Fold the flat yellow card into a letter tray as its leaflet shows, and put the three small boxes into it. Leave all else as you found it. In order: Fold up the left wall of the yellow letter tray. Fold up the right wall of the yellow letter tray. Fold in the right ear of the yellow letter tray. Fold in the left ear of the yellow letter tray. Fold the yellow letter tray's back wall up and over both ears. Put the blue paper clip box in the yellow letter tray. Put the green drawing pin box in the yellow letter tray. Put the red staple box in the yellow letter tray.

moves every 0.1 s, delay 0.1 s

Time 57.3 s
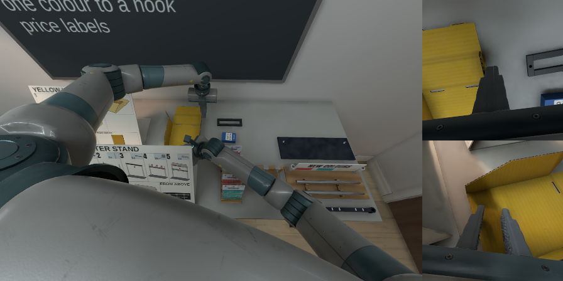C560 R462695345438570534548500588031e570642267 L487690393500600500600500493000e418596351 E523560

L463508461
L473514448
L492516446
L507515450
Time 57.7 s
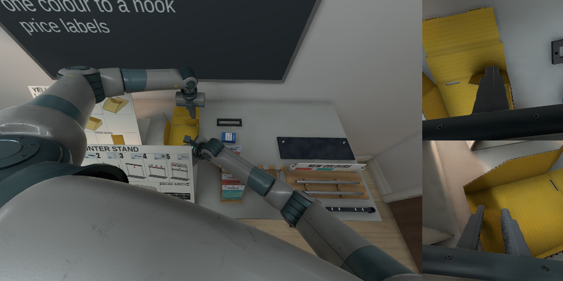C560 R462695344438571533548501588030e570642268 L479690384501600502600499494000e406596346 E523560

R510515502 L516511461
L517506477499501500500
L505504496499507500500
L491501514499514500500
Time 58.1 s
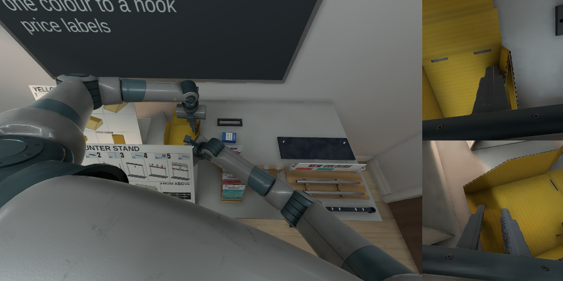C560 R462695344438571534548500588030e570642268 L482694372500600501600500493000e407599345 E523560

L484500533499519500500
L486499546500522500500
L497496549500523500500
L504490545500523500500
